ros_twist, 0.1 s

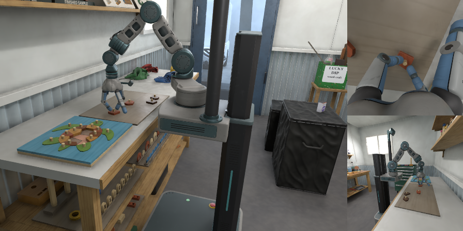R 481 -39 846, 0 0 -100, 56 83 0, 19, tips 0 -19 158, 124 0 138, 0 19 158, -124 0 138. Base. Camera -183 1101 1309, 26 -89 -36, -96 -29 3

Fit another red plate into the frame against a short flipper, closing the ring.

twist: {linear: {x: -0.005, y: 0.006, z: -0.007}, angular: {x: 0.00, y: 0.00, z: 0.00}}
gripper: {position: 0.012}
thumb: {thumb_x: 0.000, thumb_y: 0.001, thumb_z: -0.009}
index: {index_x: 0.000, index_y: 0.000, index_z: 0.000}
middle: {middle_x: 0.000, middle_y: 0.000, middle_z: 0.000}
ring: {ring_x: 0.000, ring_y: 0.000, ring_z: 0.000}
cmd_vel: {linear: {x: 0.000, y: 0.000}, angular: {z: 0.00}}
